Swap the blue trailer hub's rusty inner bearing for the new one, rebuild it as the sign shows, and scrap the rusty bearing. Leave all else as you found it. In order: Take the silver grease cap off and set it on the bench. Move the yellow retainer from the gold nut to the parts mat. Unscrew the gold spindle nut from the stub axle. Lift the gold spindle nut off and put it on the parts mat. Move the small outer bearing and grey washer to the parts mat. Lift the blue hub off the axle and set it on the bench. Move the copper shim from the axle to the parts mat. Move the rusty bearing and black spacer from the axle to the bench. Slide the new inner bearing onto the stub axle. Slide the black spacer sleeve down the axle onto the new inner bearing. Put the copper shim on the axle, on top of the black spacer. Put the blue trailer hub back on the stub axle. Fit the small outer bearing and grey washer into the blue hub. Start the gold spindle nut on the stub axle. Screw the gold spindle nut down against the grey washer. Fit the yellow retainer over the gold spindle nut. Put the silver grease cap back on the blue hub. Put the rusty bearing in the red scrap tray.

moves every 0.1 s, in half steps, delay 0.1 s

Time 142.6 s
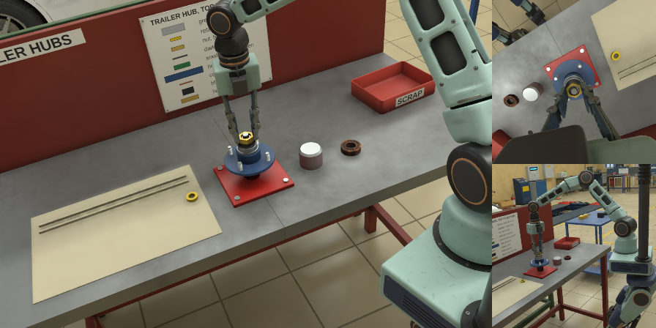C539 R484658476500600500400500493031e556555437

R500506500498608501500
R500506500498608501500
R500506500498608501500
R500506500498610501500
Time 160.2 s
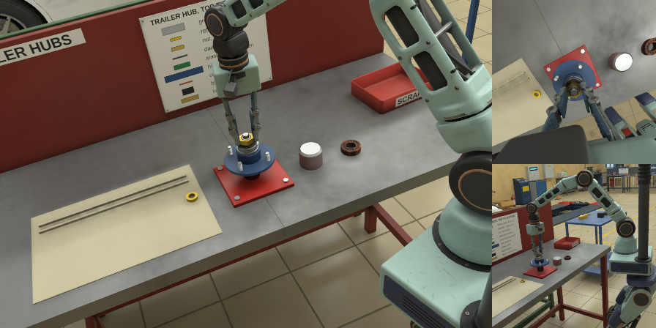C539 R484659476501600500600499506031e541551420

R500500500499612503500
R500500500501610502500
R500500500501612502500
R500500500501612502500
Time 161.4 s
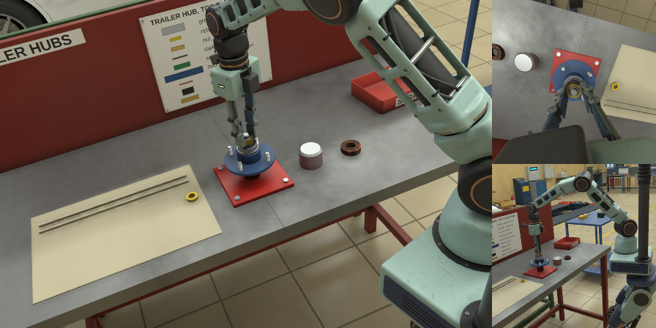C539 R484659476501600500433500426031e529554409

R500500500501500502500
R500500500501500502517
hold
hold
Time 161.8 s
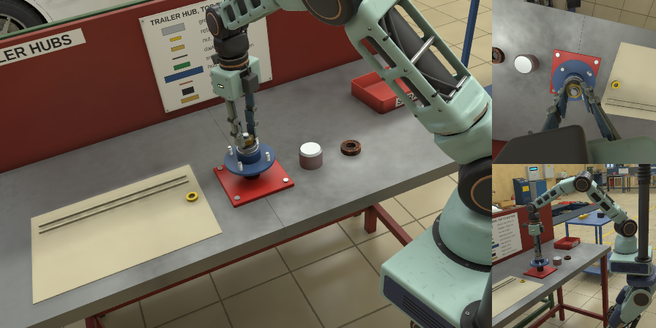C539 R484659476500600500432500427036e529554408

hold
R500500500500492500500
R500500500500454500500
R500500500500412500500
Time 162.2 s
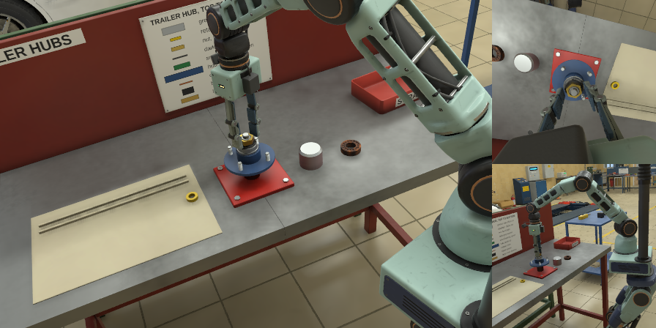C539 R484659476500600500437500423048e529554408

R500500500502394499500
R501498502502388499500
R500498500500388500500
R498500501500390500500
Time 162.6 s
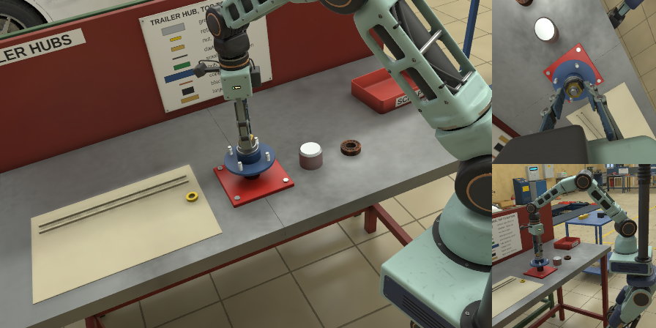C539 R484659476500600500511500401048e533552412

R500500500500390500500
R500500500500388500500
R501500502502390499500
R500500500502390499500
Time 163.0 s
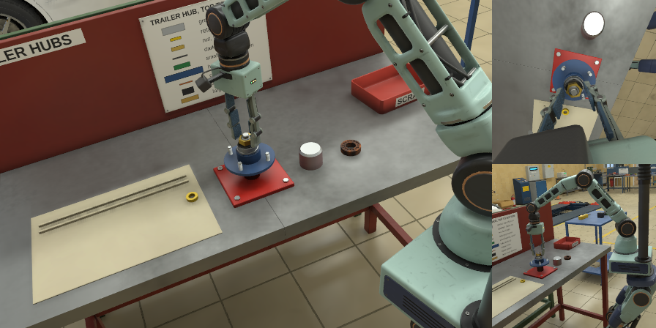C539 R484659476500600500581500442048e537551416

R502500499500390500500
R500500500500388500500
R500500500500390500500
R500500500502388499500
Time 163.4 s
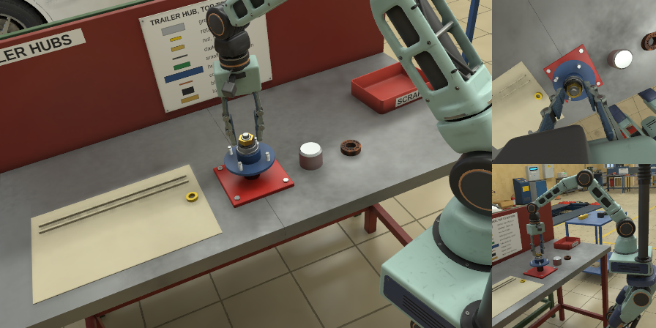C539 R484659476500600500598500521048e541551420

R501500502502388499500
R500500500500390500500
R500500500499392498500
R500500500502390499500e521504525
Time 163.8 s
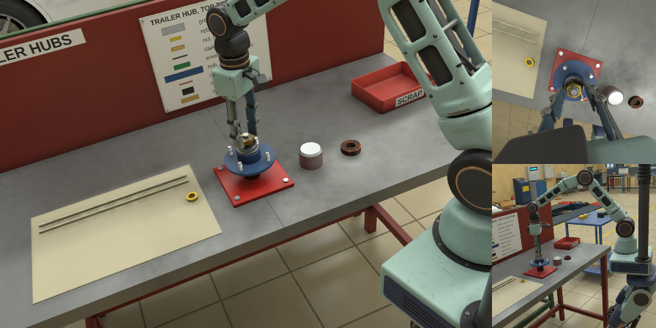C539 R484659476500600500549500587048e545551424

R500500500502390499500
R503498501500390500500
R500498500500390500500
R500500500500388500500
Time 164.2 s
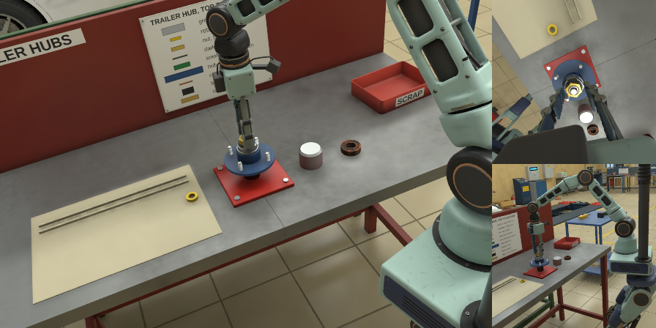C539 R484658476500600500469500595048e549552429

R500502500502388499500
R500500500502388499500
R500500500500390500500
R500500500500388500500
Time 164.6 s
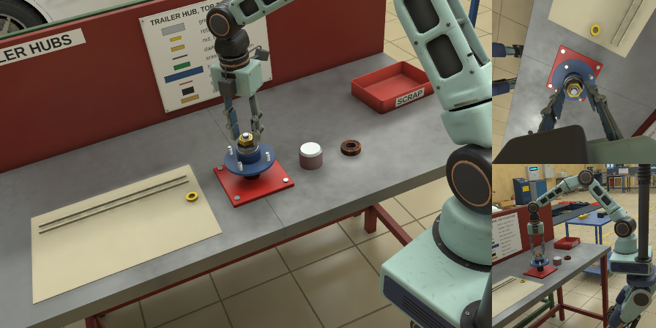C539 R484658476500600500408500540048e553553434

R500500500500388500500
R500500500502390499500
R500500500502390499500
R502500499500396500500
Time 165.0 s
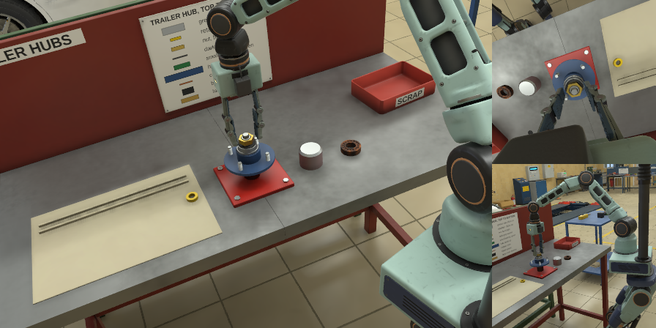C539 R484659476500600500409500459048e557556439

R500500500500436500500
hold
R500500500500496500500
R502500499500500500500
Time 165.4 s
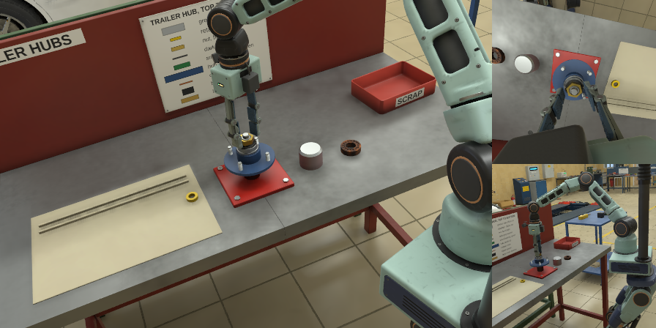C539 R484658476500600500432500427048e559558442

R500500500500502500460
R500500500500502500460
R500500500500500500460
R500500500500500500462
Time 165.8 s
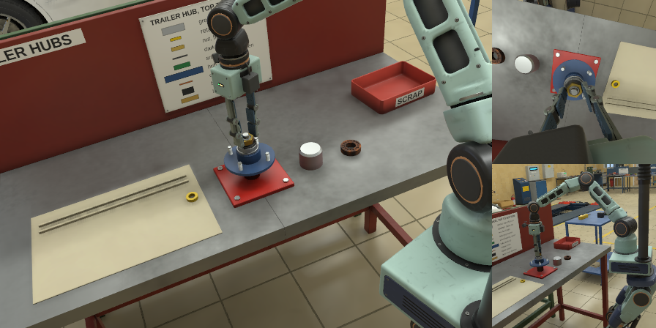C539 R484658476500600500431500427032e559558442

R501500502
hold
R501500502500508500500
R501500502500544500500
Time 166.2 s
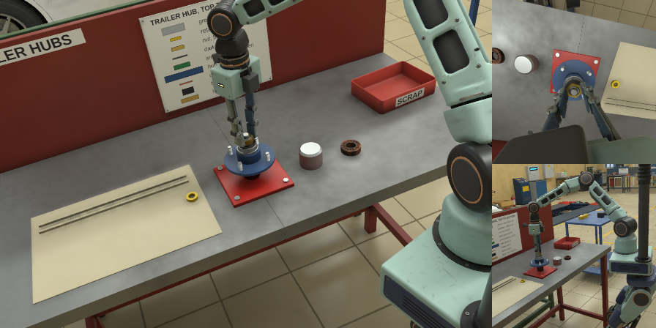C539 R484658475500600500431500427031e559558442

R501500502500586500500
R501500502500606500500
R501500502500610500500
R501500502498610501500
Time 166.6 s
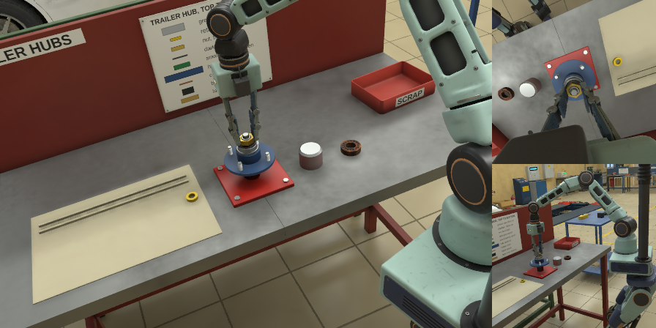C539 R484659475500600500402500481031e557556439

R501500502498610501500
R501500502498610501500
R501500502500610500500
R501500502500608500500
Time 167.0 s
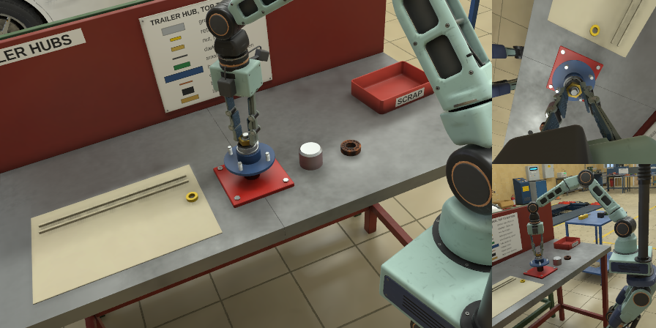C539 R484659475500600500419500559031e553553434

R501500502500608500500
R501500502498608501500
R501500502498608501500
R503500501498608501500
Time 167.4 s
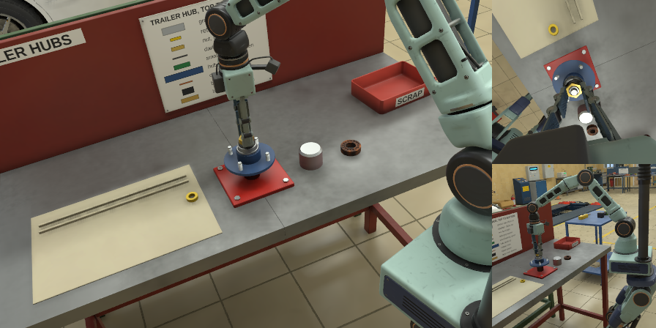C539 R484659476500600500488500599031e549552429

R503500501500608500500
R503500501498610501500
R503500501498610501500
R500500500498608501500
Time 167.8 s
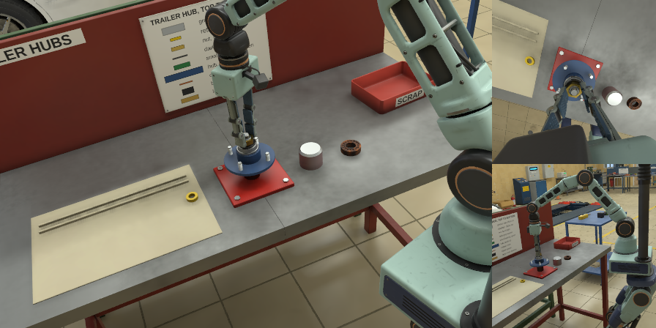C539 R484659476500600500564500577031e545551425

R500500500498608501500
R500500500499608503500
R500500500499608503500
R500500500499610503500
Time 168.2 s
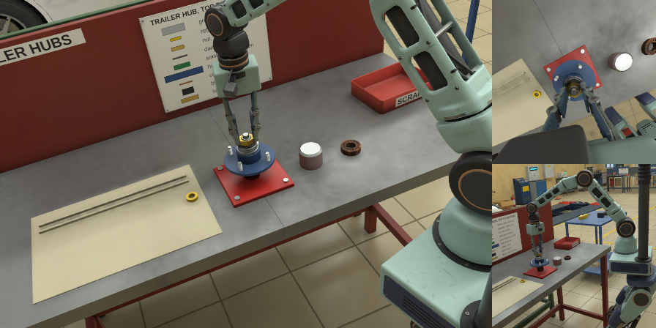C539 R484659476501600500600499506031e541551421

R500500500499608503500
R500500500499608503500
R500500500501608502500
R500500500501608502500
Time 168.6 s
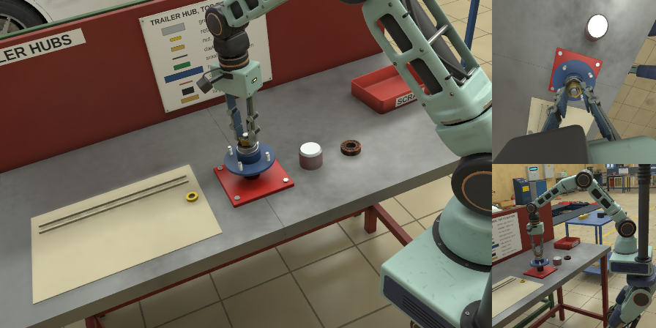C539 R484659476501600500573500431031e538552417

R500500500501608502500
R500500500501608502500
R500500500501610502500
R498500501501608502500
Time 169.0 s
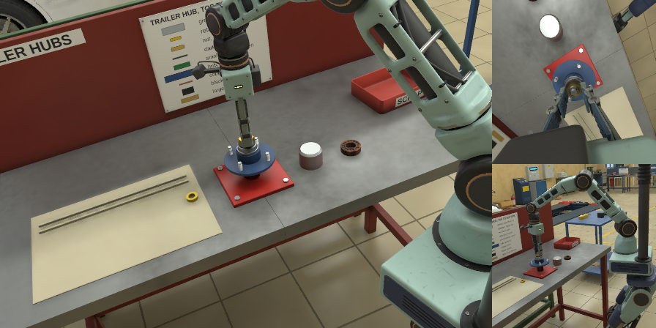C539 R484659476501600500500500400031e534552413

R498500501501604502500
R498500501501584502500
R498500501501562502500
R500500500501552502500
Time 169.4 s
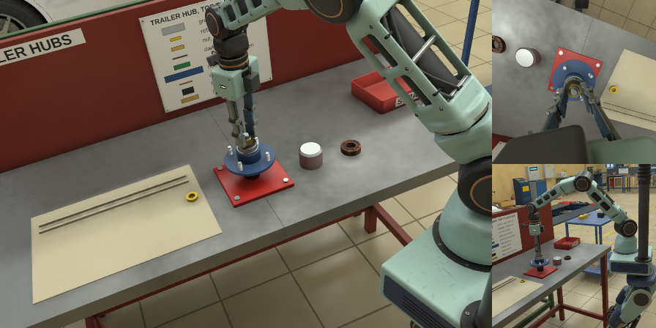C539 R484659476501600500439501421032e530554409

R502502499498556501500e468516475
R500502500498546501500e456524464
hold
hold
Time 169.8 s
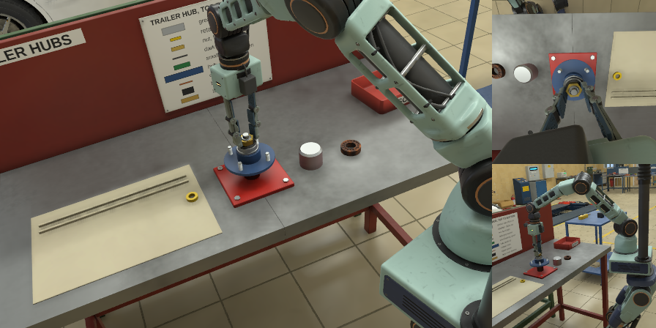C539 R484659476500600500418500443035e524556404

hold
hold
R500502500500504500515
hold
hold
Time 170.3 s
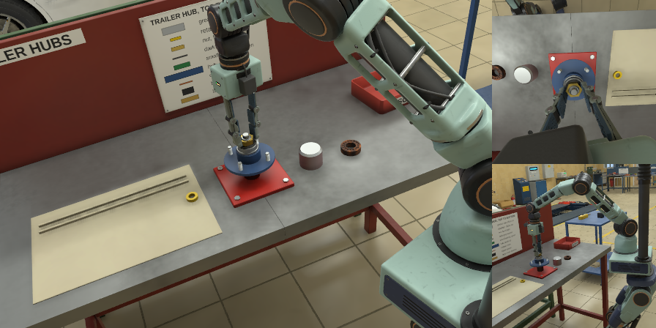C539 R484659476499600500417500444036e524557404

hold
hold
hold
R499484498
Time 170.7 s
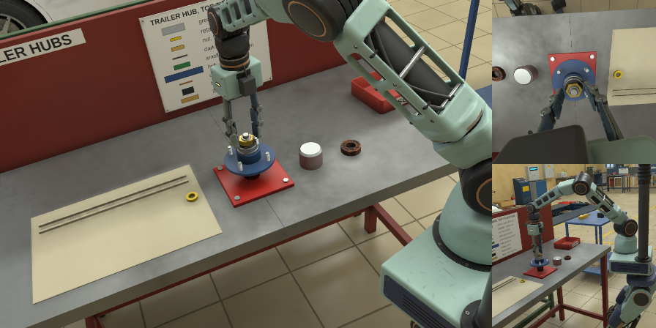C539 R484659476500600500416500445050e523557404

R499466498500498500500e501496488
R496440497502484499500e510488488
R484426494501470497500
R462438485499464498500
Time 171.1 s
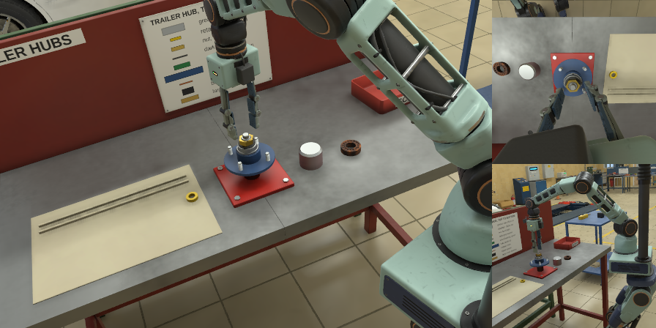C539 R483650475500600501421500439050e525555402

R438470477500462500500
R416510469500462500500
R411540468500462500500
R416562469500464500500
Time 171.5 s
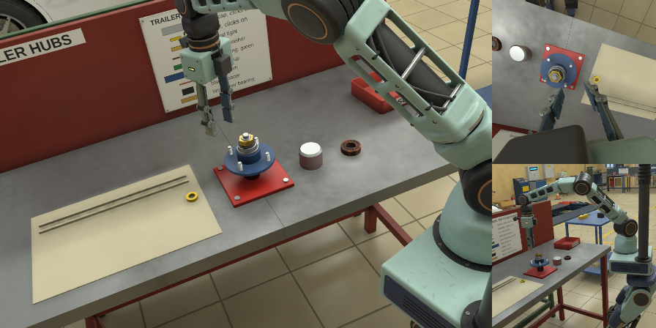C539 R469646470500600501441501419050e523557402

R424572472500464500500
R432582475499462503500
R440590478499462503500
R455592484501462502500
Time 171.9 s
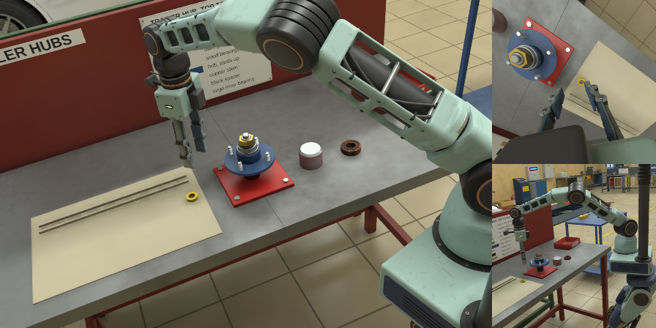C539 R453662464501600500467500406050e513568404

R468588489501464502500
R481568494501464502500
R493544499501458502500
R500518500501436502500
